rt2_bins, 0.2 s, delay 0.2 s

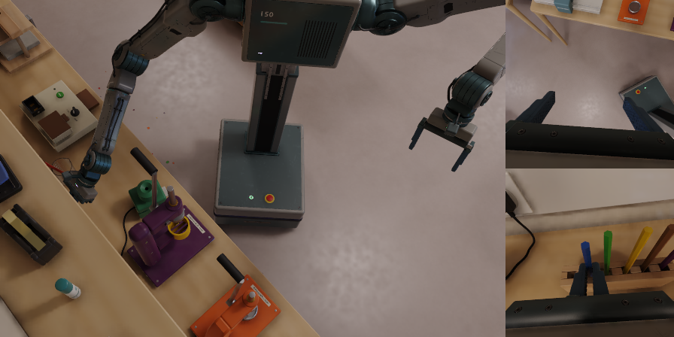R 487 -705 90, 57 -55 -61, -71 -71 -2, 8. L 441 380 549, 35 -7 -94, -56 -81 -15, 110. Camera 1004 -159 1575, -43 5 -90, -3 100 7

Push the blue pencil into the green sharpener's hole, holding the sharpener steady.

0 127 127 147 128 128 128 254 129 127 108 106 135 141 37
